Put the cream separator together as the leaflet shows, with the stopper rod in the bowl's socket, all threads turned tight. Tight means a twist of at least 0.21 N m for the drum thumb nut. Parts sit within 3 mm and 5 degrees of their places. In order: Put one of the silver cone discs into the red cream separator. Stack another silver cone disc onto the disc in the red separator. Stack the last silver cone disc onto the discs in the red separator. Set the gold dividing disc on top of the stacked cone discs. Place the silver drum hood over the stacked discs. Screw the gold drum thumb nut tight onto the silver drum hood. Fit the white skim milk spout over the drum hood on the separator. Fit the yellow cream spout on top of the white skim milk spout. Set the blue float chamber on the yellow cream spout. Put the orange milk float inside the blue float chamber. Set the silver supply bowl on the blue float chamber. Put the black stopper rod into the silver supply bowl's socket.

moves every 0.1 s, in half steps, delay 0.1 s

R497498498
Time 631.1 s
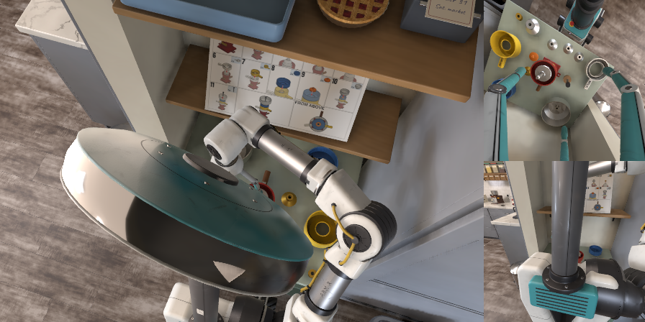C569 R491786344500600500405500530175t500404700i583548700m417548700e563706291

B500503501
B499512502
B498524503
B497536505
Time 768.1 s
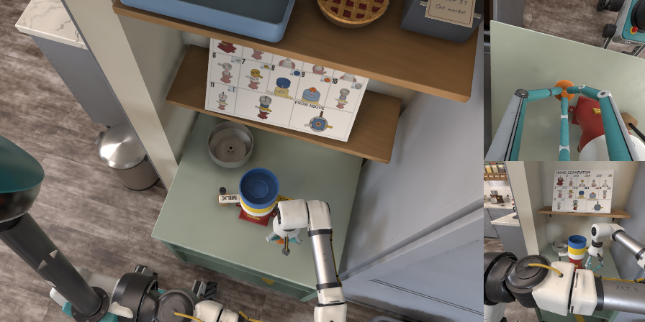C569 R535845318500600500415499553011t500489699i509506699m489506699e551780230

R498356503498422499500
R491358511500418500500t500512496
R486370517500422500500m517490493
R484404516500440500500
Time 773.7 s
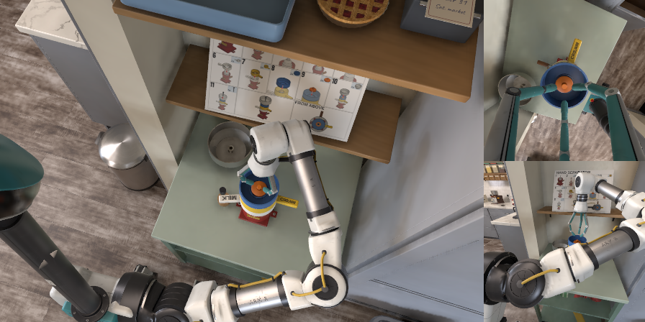C569 R515793348498600499454498411037t500475699i522512699m479513699e548749270

R497494498
hold
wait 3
R497498501
R498498506 B498501499
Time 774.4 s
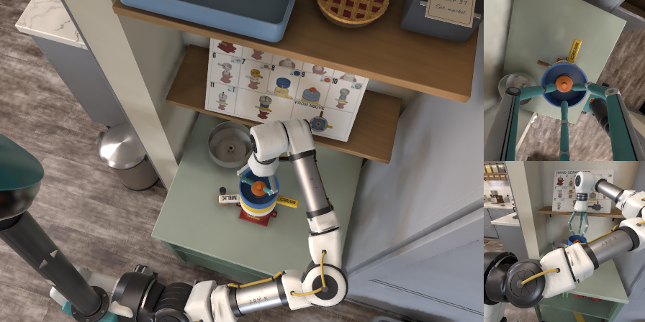C569 R515793348498600499454498411037t500475699i522512699m479513699e548749271

R500498514500498500500e495492511 B495502497
R497496522 B492503495
R497494529500496500500 B490503494
R499496538 B488504493
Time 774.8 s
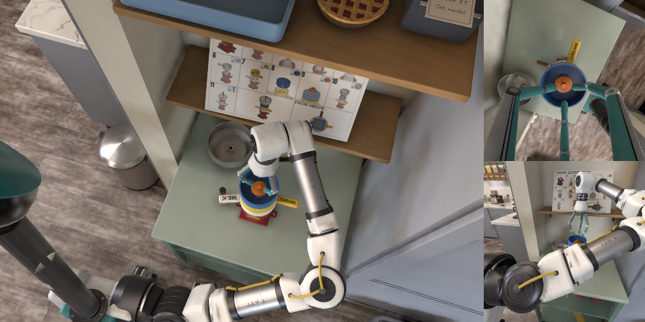C569 R515793347498600499454498411037t500475699i522512699m479513699e547747269

R501498542500496500500 B487504492
R500498546501496498500 B486505491
R500498546501496498500 B486505491
R500498546501496498500 B487505492
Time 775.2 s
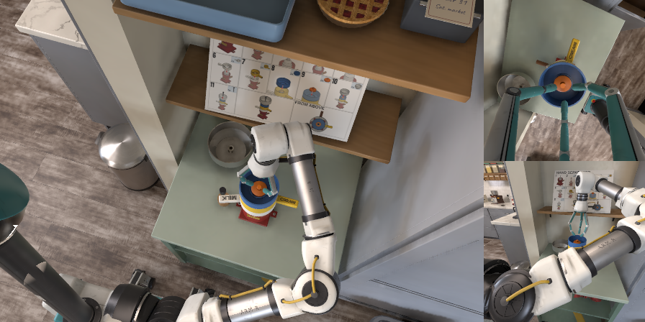C569 R515793347498600498454497411037t500475699i522512699m479513699e542745266

R500496546500496500500 B487504492
R501498542500496500500 B488503493
R501496534 B490503494
R501498527503496499500e492494519 B493503495
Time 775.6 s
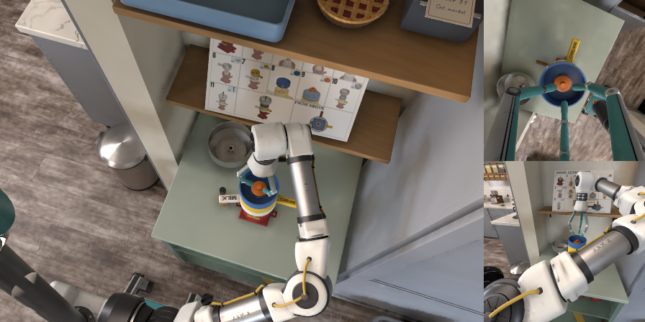C569 R514793347498600498454497411037t500475699i522512699m479513699e537743265

R498498521 B495502497
hold
R498498503500500500500
hold
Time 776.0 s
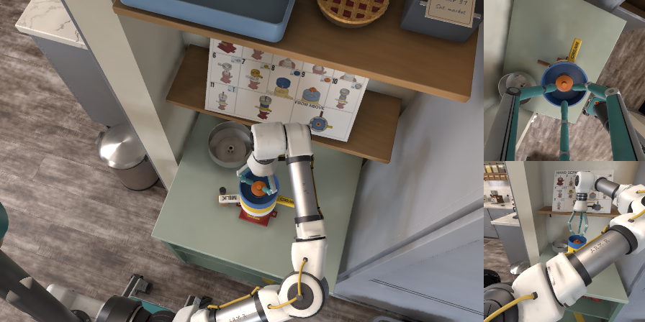C569 R514792348498600499455498411037t500475699i522512699m479513699e535742264

hold
hold
hold
Re506520509
Re510534514
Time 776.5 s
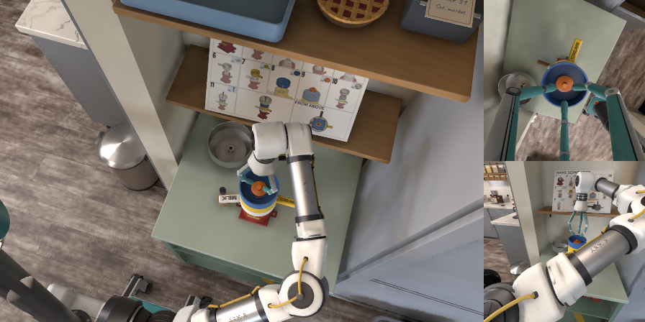C569 R515793348498600498454498411037t500475699i522512699m479513699e535742264

Re512544518
Re512544515
Re510546517
hold
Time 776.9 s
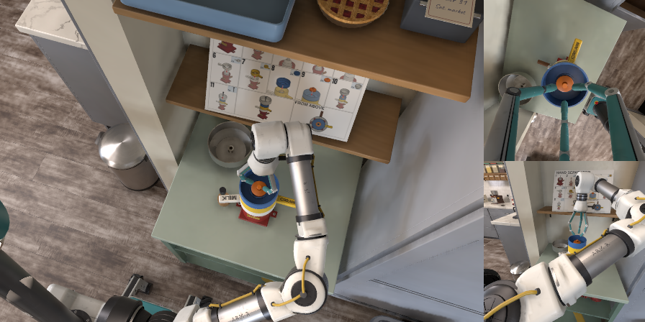C569 R515793348498600499454498411037t500475699i522512699m479513699e536748267

hold
hold
hold
hold
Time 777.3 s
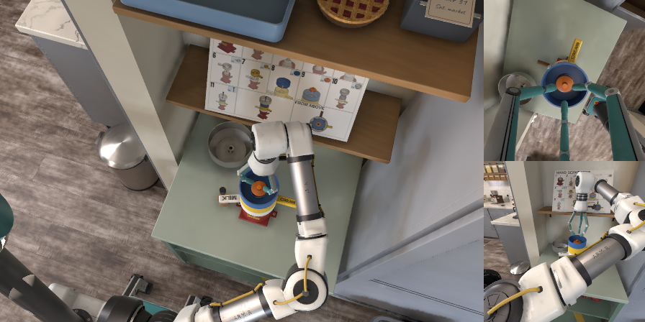C569 R515793348498600499454498411037t500475699i522512699m479513699e537751268

R481500511500496500500t500497500i502501500m497501500
R462502525501492498500i503502500e487486523
R433506546502486497500
R411510561502482497500
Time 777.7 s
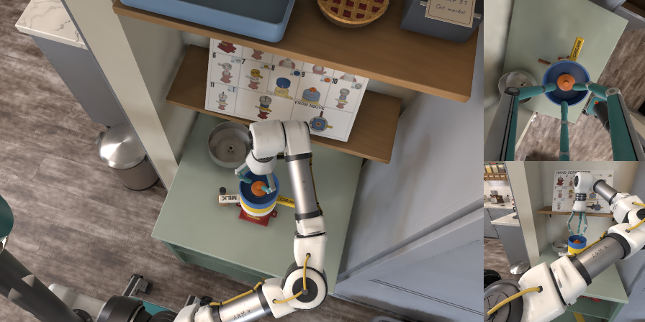C569 R512793350498600499456498410042t500473699i524514699m476514699e536751270

R397522571504478498500
R396536572506476499500
R407560567508474498500
R420582557512472501500e485528543
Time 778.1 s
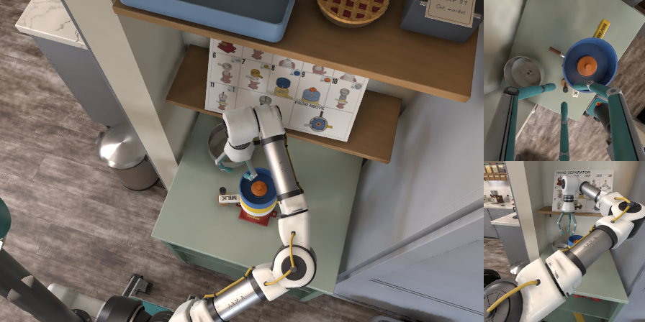C569 R497797361500600500467500406044t500472699i525514699m476514699e530748282

R445606550518468502500
R465618544524464504500
R487620549530462506500
R501618556538460508500
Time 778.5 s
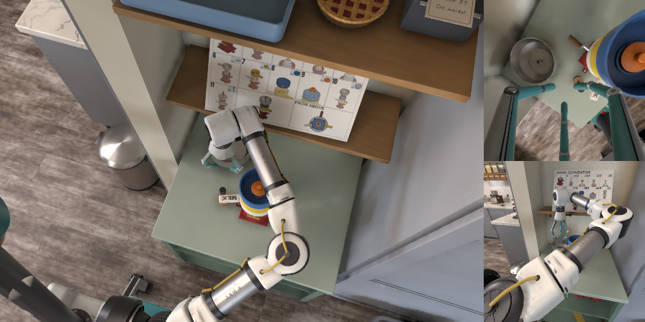C569 R487811370499600506482506402044t500472699i525514699m476514699e529754287

R513610571548460511500
R519602580554462512500
R520584585553464514500
R519568583545470511500
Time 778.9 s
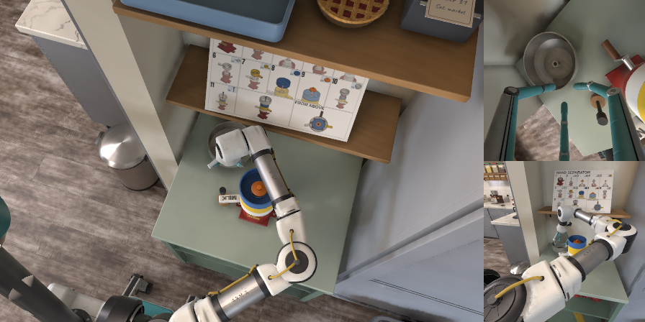C569 R487833384489595531507532405044t500472699i525514699m476514699e535768282

R514546569532478507500
R507530551519484503500
R502514533512490501500
R499508519
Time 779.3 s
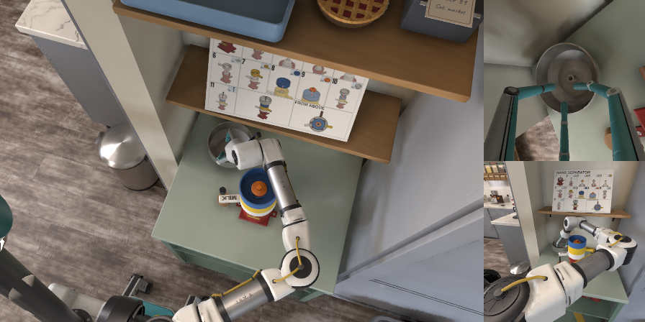C569 R489842398478586546518550415044t500472699i525514699m476514699e537778281

R499502509503498499500
hold
hold
hold
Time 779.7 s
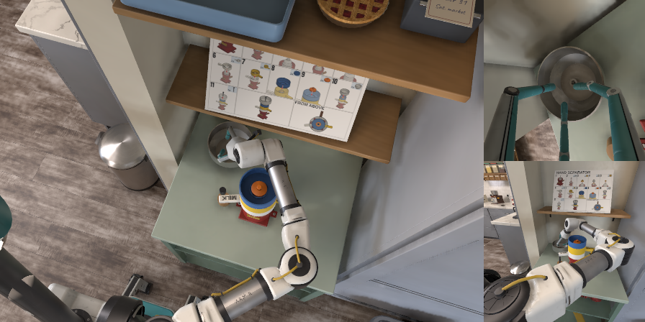C569 R489843400477585548520552417044t500472699i525514699m476514699e536780282

hold
R498508513499494497500
R498518528499486494500
R492536545493474486500
R487546552486466478500
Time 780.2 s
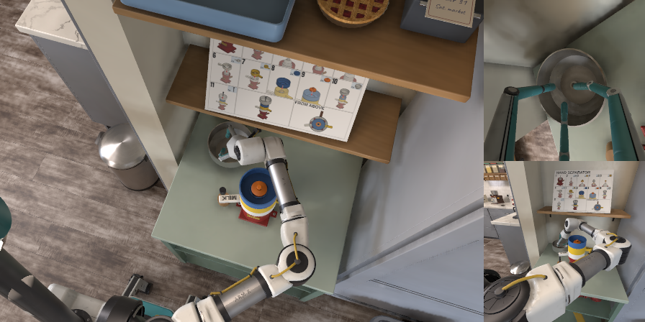C569 R489845402477585547524552418044t500472699i525514699m476514699e535781284

R486548539476464474500
R489544519467470473500
R497538501459486475500
R502534489455506474500
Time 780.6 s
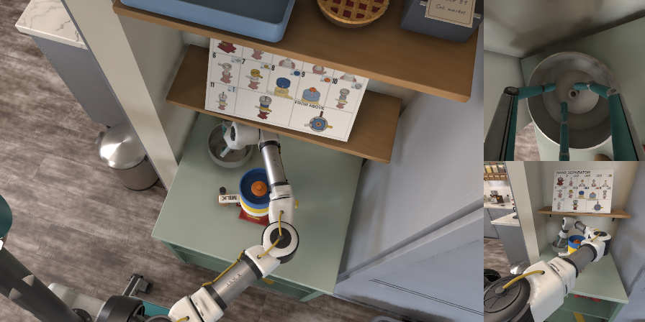C569 R488855408481594529547534419044t500472699i525514699m476514699e525782299

R504528491456522475500
R501520496464530478500
R497512498475530483500
R496506499485524487500
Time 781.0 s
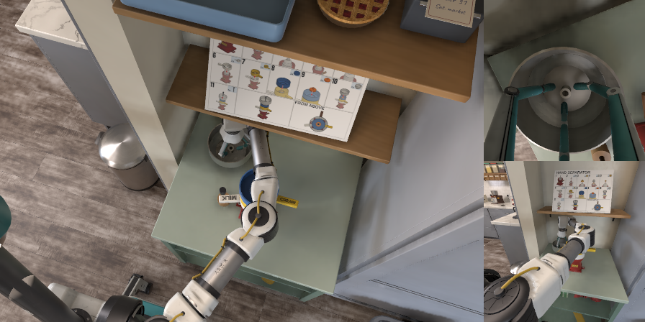C569 R490861406495600506540507409044t500472699i525514699m476514699e512779312

R498504499491516492500
R497502501
R498502499
hold
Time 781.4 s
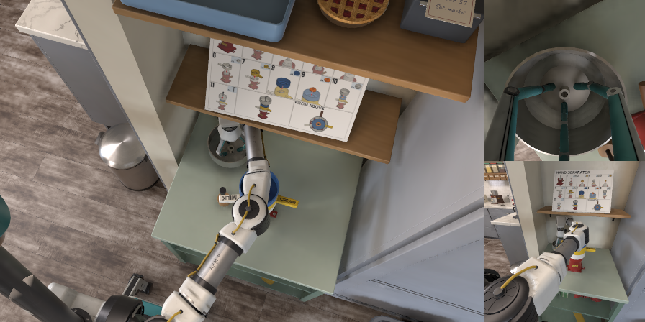C569 R490862406500600501532501405044t500472699i525514699m476514699e506779317

hold
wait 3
R498496496
hold
hold
